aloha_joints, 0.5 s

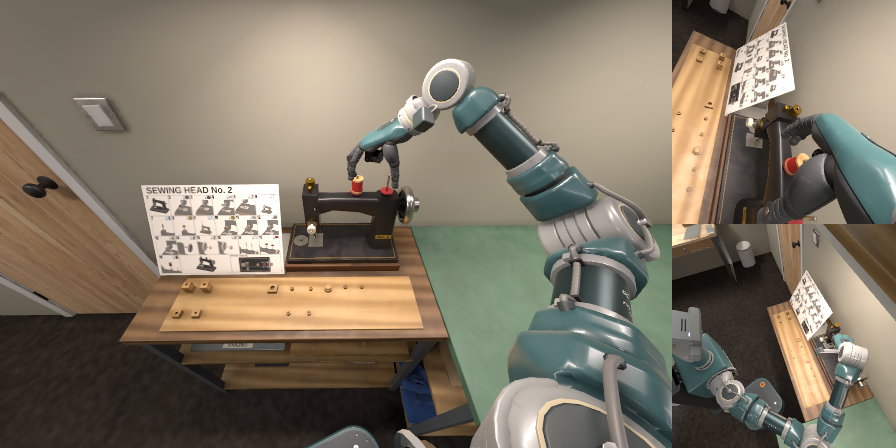R joints 76 67 -48 98 98 -85 -13, 524 -275 367, -1 0 -100, 71 70 -1, 89, tips 14 -5 125, 24 99 125, 6 98 126, -10 40 66, -22 39 59. Torso joints 728. Base. Head -21 44. Camera 130 -35 654, 68 -25 -69, -35 -94 0
[1.329, 1.165, -0.834, 1.717, 1.706, -1.476, -0.233, 0.93, 0.014, -0.005, 0.125, 0.024, 0.099, 0.125, 0.006, 0.098, 0.126, -0.010, 0.040, 0.066, -0.022, 0.039, 0.059, 0.728, 0.000, 0.000, 0.000, -0.360, 0.762]

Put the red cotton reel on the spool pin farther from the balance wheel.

[1.288, 1.276, -0.794, 1.867, 1.771, -1.457, -0.175, 0.94, 0.015, -0.006, 0.125, 0.024, 0.099, 0.125, 0.007, 0.099, 0.126, -0.010, 0.040, 0.066, -0.021, 0.039, 0.060, 0.728, 0.000, 0.000, 0.000, -0.360, 0.762]
